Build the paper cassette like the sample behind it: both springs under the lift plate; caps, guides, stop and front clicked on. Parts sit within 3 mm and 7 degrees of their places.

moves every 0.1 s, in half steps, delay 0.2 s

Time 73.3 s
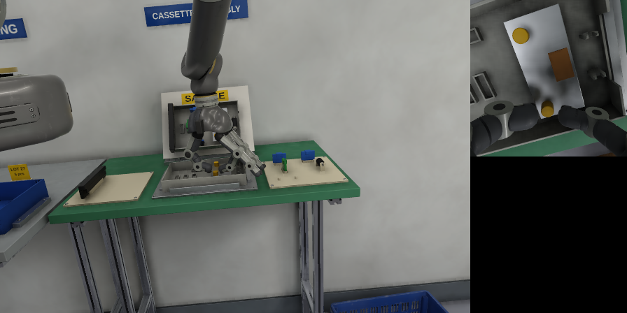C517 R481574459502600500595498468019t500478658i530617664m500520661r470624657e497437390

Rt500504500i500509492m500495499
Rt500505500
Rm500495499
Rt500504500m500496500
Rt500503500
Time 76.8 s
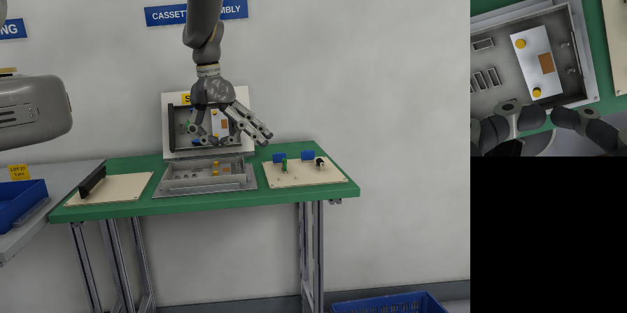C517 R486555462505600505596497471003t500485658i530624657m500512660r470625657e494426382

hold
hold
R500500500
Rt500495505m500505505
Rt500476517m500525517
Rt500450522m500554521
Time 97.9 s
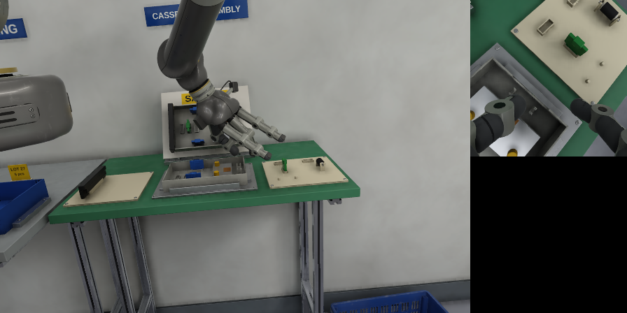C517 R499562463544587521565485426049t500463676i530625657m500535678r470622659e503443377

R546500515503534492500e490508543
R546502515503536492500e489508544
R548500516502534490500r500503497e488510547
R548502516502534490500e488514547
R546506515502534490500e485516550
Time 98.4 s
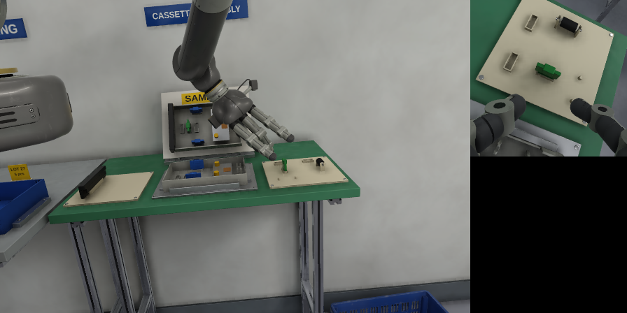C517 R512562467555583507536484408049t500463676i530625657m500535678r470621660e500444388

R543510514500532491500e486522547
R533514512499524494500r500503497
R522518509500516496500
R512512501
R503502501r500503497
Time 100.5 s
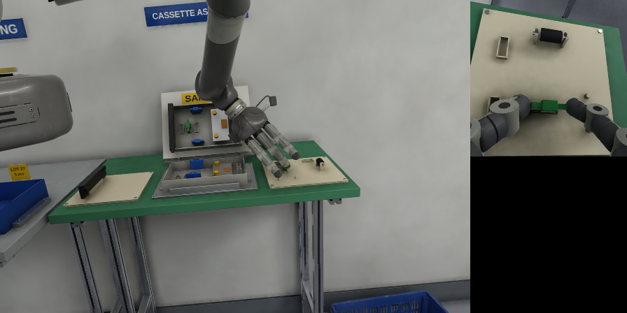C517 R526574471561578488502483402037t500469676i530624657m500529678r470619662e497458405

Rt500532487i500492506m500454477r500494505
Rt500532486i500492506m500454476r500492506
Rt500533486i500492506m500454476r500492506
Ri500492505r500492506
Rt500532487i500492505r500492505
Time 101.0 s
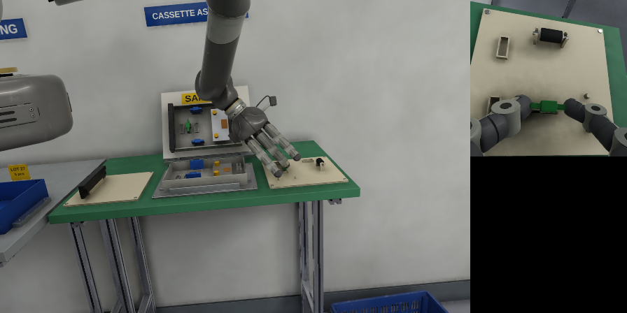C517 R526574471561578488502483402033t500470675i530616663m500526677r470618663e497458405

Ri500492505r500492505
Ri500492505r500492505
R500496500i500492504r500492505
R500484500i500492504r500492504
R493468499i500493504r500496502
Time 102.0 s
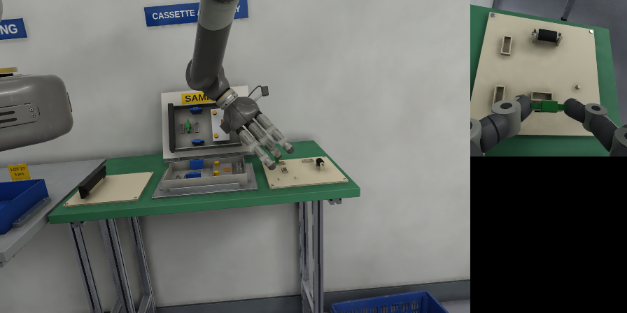C517 R519566471561578488502483401033t500470675i530596676m500527677r470598675e495450405

R394498495e463484546
R394500495e461488547
R394500495e457492549
R395502497e453494553
R395506497e449498555
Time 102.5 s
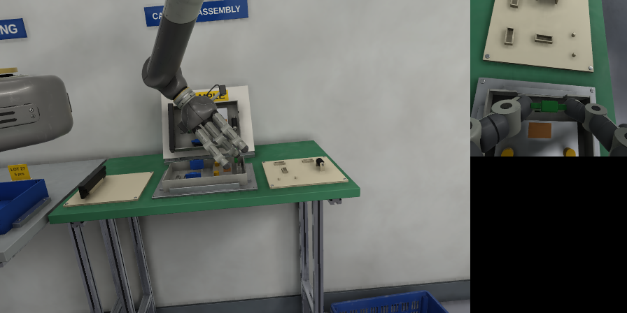C517 R493564470562578488502483401033t500470675i530594676m500527677r470595676e486444415

R397510496500498500500e448504553
R403516495e449512550
R434524498498500501500e464520539
R463528498e480524526
R487518500
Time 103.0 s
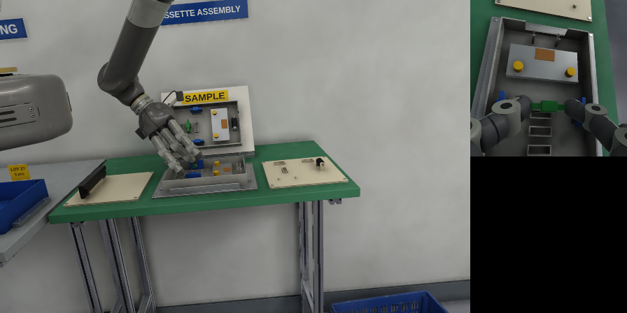C517 R462566469562578489503483401033t500470675i530594676m500527677r470595676e472444430

R497506499
hold
hold
R503506501
R503512501500502500500
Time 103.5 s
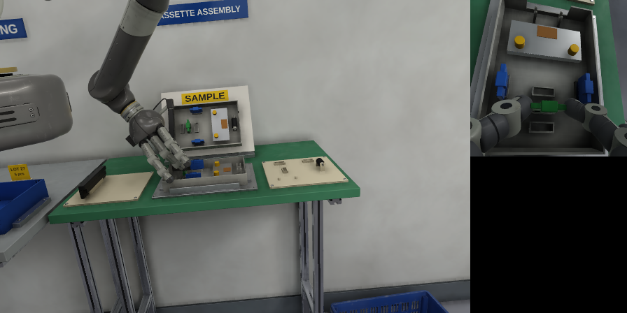C517 R457570469562578488503483402033t500470675i530594676m500527677r470595676e470447433

R501516502
R501514502
R500508500
hold
hold
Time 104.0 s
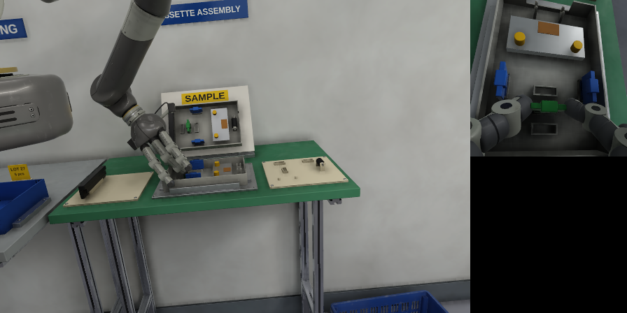C517 R457573469562578487502482402033t500470675i530594676m500527677r470595676e469449434

R500508500
R500514500
R500518500
R500524500
R501522497e505522502
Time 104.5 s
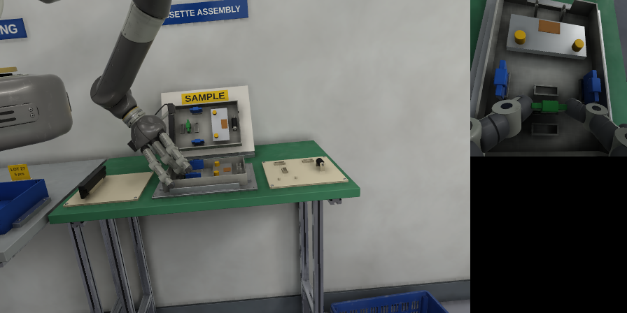C517 R457574469562578488502483401033t500471675i530594676m500527677r470595676e469450435

R500518496
R500506496
R500494496t500522492m500461484
R501494497t500508498m500486497
Rt500500499m500501500
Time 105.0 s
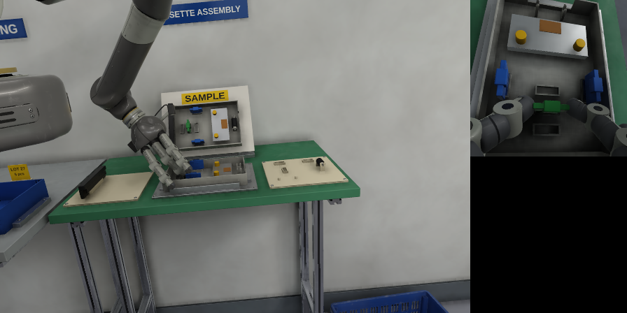C517 R457574469562577488502484401033t500473674i530594676m500529677r470595676e469451435

Rt500499500m500502500
Rt500498499m500503499
hold
hold
hold
hold
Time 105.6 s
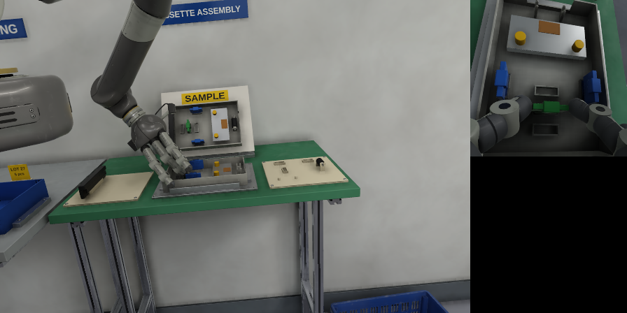C517 R457573469562578487502483402039t500469674i530594676m500532678r470595676e469450434

hold
R497480499
R493460499500496500500t500500502i500531481m500498501r500530481e503468487
R478454496501484502500t500501502m500497501e502466486
R461462493501472502500m500496501e498466487
R450472494502466504500t500503501m500495500e495478494
R450484494502464504500t500506499i500501500m500489497r500501499e496484496
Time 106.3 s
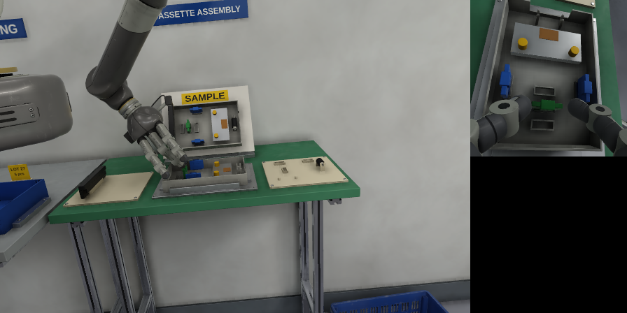C517 R455566469562578491507483402039t500469675i530616664m500531678r470617664e470444432

R453490495499464503500t500502500i500501499m500498500r500501499e496492500
R450492494499466503500t500508498i500497503m500488497r500499501e498498501
R450496494500466504500t500499500i500501499m500503501r500501499e500500500
R452498493500464504500t500498501e504506500
R452498493499464503500i500503497e504508503
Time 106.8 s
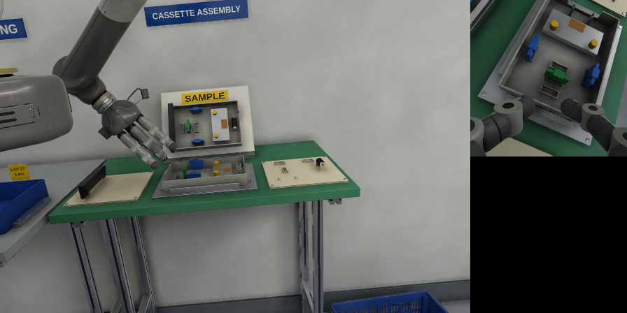C517 R441561468559580512540484410027t500473675i530622659m500523677r470624658e468440431

R453498495499464503500r500502498e501506502
R451500496500464504500i500503497e504510500
R453500495500466504500e509514500
R453500495500466504500e509514500
R453500495499464503500e509514500
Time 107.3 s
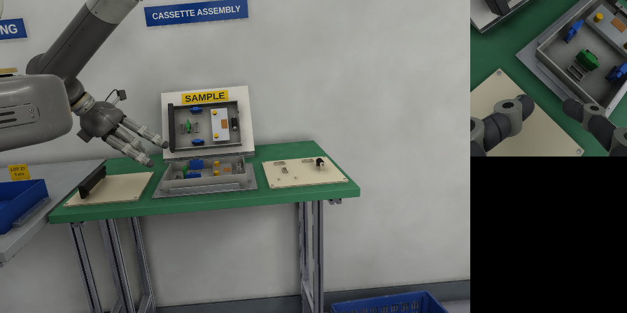C517 R427561467549582531569486429031t500472676i530622660m500526678r470623659e469442432

R453500495497464504500e510516497
R453500497497466504500e514516497
R453502497497466504500
R453502497497464504500
R453502497497464504500
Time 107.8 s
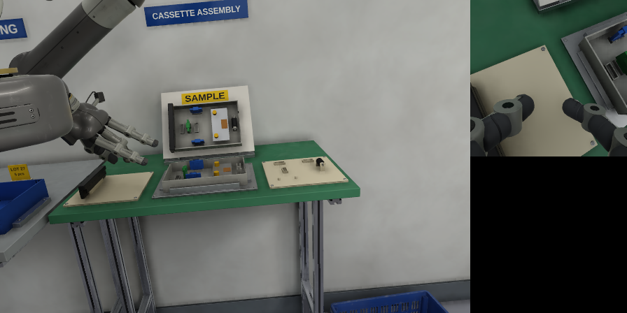C517 R414561466534584543589487456031t500472676i530622659m500526678r470623659e471446432

R453504497497464504500e513522495
R455506496497466504500e518526495
R458508497499468503500e513524498
R465512498499474503500
R477512498499482503500
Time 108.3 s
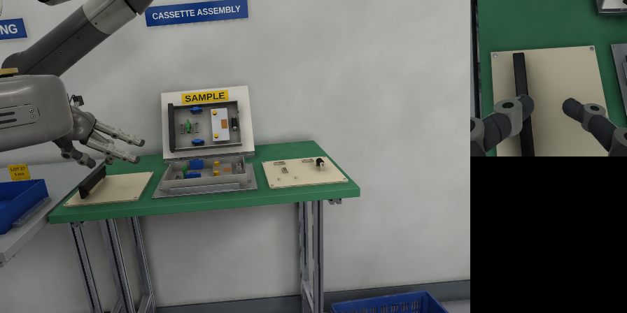C517 R400562465516586549599488489031t500472676i530622659m500526678r470623659e473451432

R491508500
hold
hold
hold
R497518499
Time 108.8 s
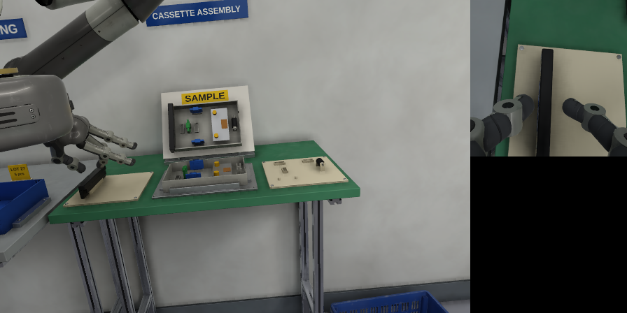C517 R395565465508586551599489503031t500472676i530622659m500526678r470623659e474455432

R497536499e499534512
R498538501e496540511
R500530500e499528507
R500516500e497516504
hold
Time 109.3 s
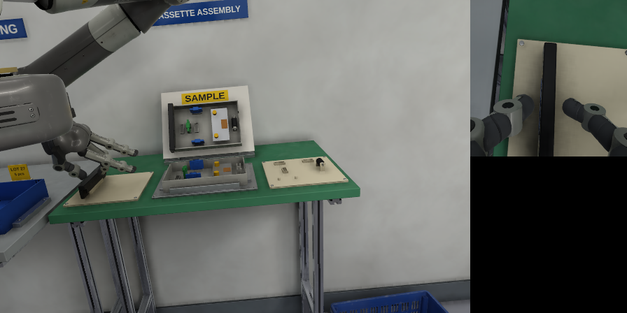C517 R394570465508586550599490502031t500472676i530622659m500526678r470623659e474460434

hold
Rt500505500i500502498m500497501r500502498
Rm500496501
Rt500506500m500496500
Rt500506500i500503497m500494500
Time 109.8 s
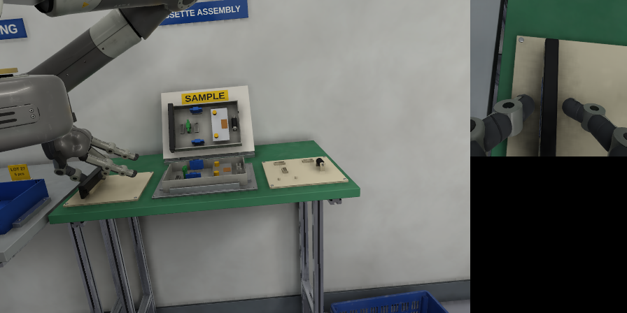C517 R394573465508586551599490502029t500473676i530622659m500525678r470622659e474462434

Rt500505500m500494500
Rt500505500
Rt500505500m500494500
Rt500501500m500498500
Rt500512495i500502498m500480491r500501499
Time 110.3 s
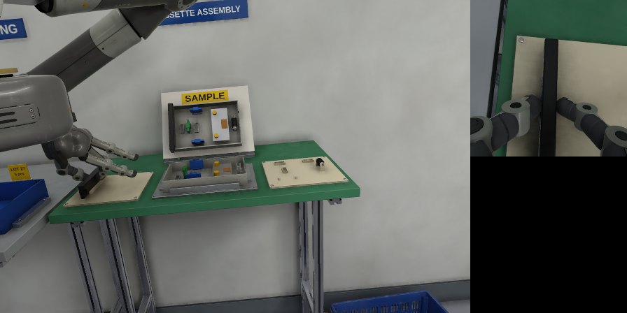C517 R394573465508586551599490502015t500480676i530621660m500518679r470622660e474462434

Rt500524488i500498501m500463479r500497502
Rt500533481i500495504m500452467r500494505
Ri500493505m500453469r500492506
Ri500495504r500494504
Rt500531483i500497502r500496503
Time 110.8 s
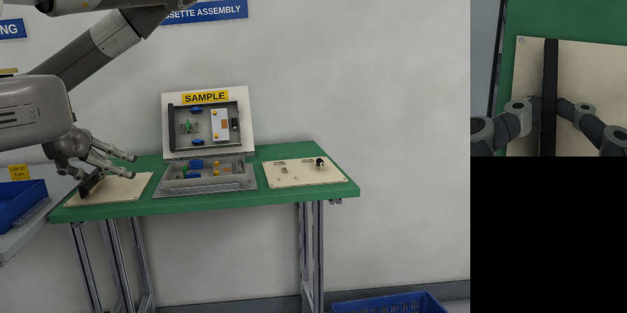C517 R394573465508586551599490502009t500483675i530614666m500516677r470615665e474462434

Ri500499500r500499501
R502498499
R502486499
R502470499
R504458500
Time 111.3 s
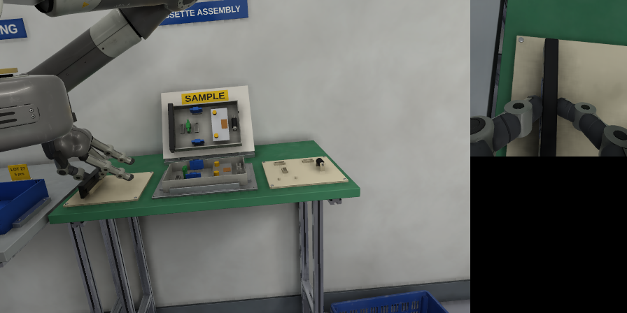C517 R394572465508586550599490502009t500483675i530604673m500516677r470608670e474462434

R516452501e518456473
R552460501e550458443
R587472503e575462413
R603484504e581470394
R605494503e573478391
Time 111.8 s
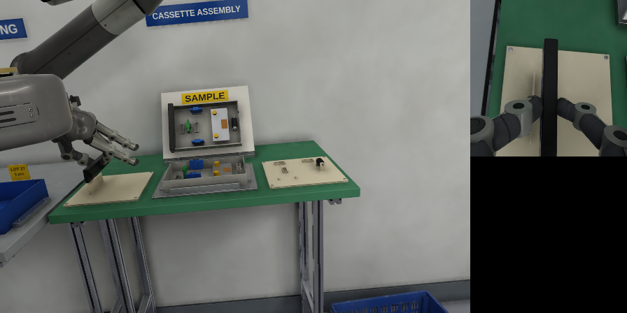C517 R399562465508586550599489502009t500483675i530602674m500516677r470609670e479452427

R605498503e561478391
R605500503e549480394
R605504503e539484400
R597510505e529488416
R571518502e518502446
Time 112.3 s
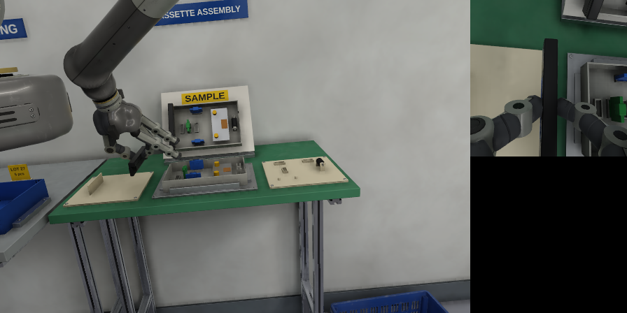C517 R431560466507586551599490503009t500483675i530602674m500516677r470609670e497445397

R541522502e511514474
R516516501e507514492
Re502506499
hold
hold
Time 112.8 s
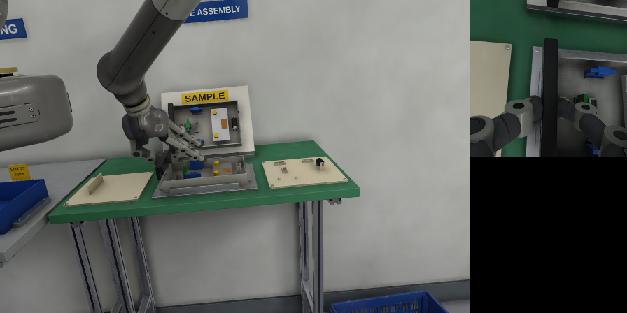C517 R445565467507586551599490503009t500483675i530602674m500516677r470609670e502445384

hold
R500502500
R501504497500502500500
R501508497
R500510500
R500510500
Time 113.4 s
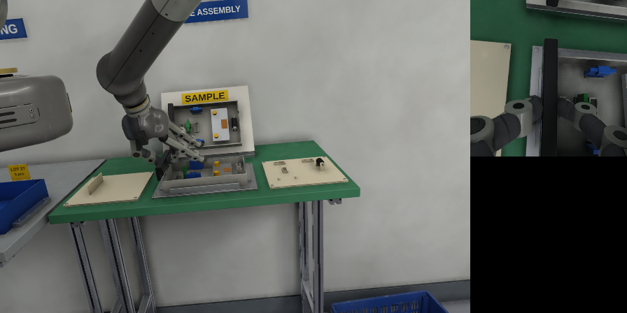C517 R445565467508586550599490502009t500483675i530602674m500516677r470609670e502446384

R500510500
R500510500
R500512500
R500512500
R500510500
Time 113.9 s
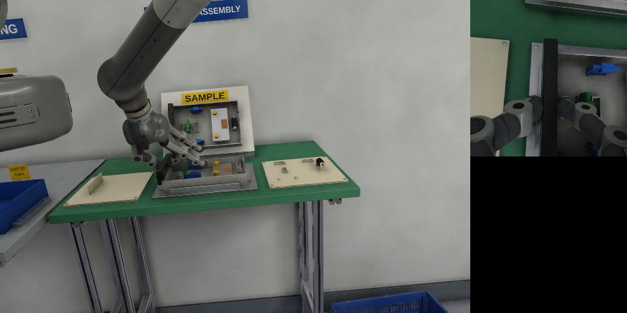C517 R445568467508586550599490502009t500483675i530602674m500516677r470609670e503449385

R499510498e504514500
R499510498e503516501
R500506500e501508502
Re497500504
hold
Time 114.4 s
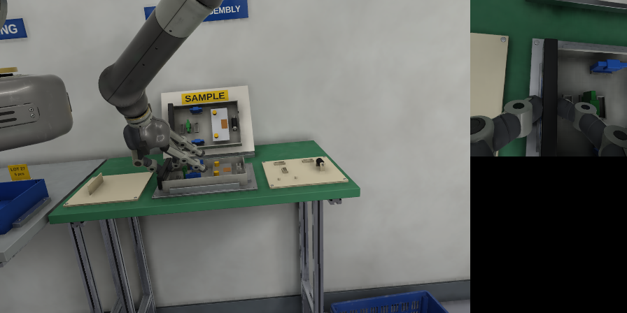C517 R445571467508586551599490502009t500483675i530602674m500516677r470609670e504453386

hold
R500506500
R500514500
R500520500e505522502
R500526500e504528504
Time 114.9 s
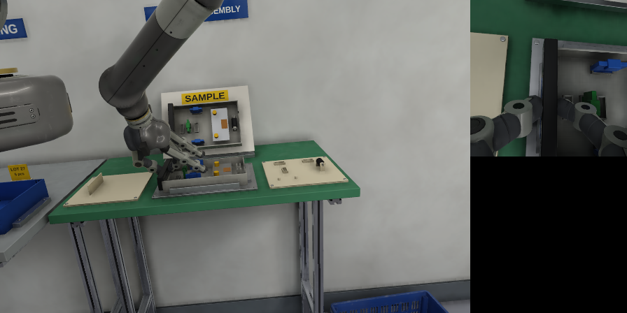C517 R445572467508586551599490502009t500484675i530602674m500516677r470609670e504453386

Re501522506
R502520499
R502508499
R502498499t500523489i500504497m500461479r500499500
R502496499t500508497i500502499m500486495r500499500
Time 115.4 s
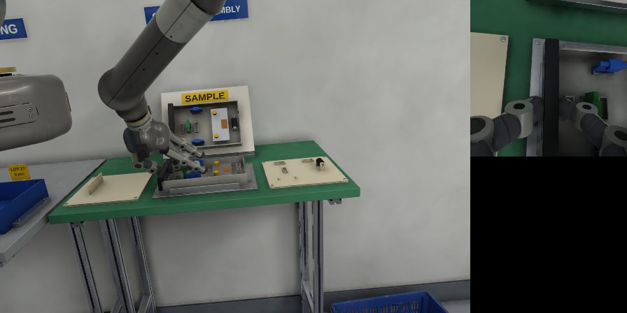C517 R444572467508585551599489502009t500485674i530602674m500517677r470609670e504455386

Rt500500499i500501500m500501500r500501500e501498497
Rt500499499m500502500r500501500
Rt500498499m500503499r500501500
Rt500498499
Rt500498500i500504498m500502500r500503498
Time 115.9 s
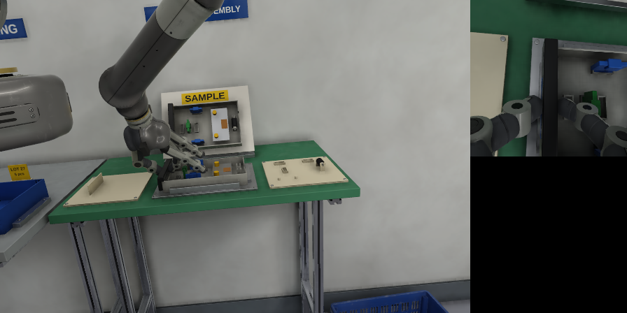C517 R445572467508586550599490502014t500482675i530602674m500519678r470609670e504453386

Rt500498500
Rt500499500i500503498
Rt500498501i500507495r500505496
Rt500498501i500512492m500501500r500507495
Rt500497501i500510493
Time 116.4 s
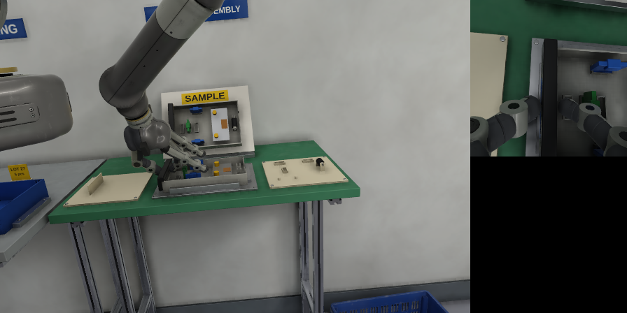C517 R445572467508586550599490502019t500479674i530604673m500521678r470611668e504453386

Rt500497501i500514489m500501500
R500498500r500505496
R500484500i500508494r500505496
R502466499r500505496e490464494
R511444499497500499500i500505496r500505496e485434483
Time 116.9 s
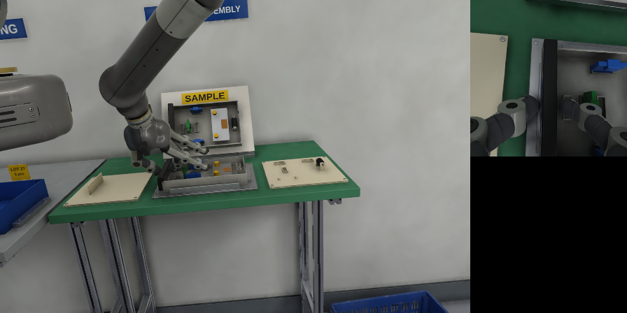C517 R445571467508586550599490502022t500476675i530617664m500522678r470617664e504453386

R525430501496500500500i500505495r500505495e476408470
R548440502492500502500m500501500e469402462
R567458504490500503500i500503497r500504496e466412464
R564476506492502502500i500505496r500503497e474440475
R547490503495502503500r500503497
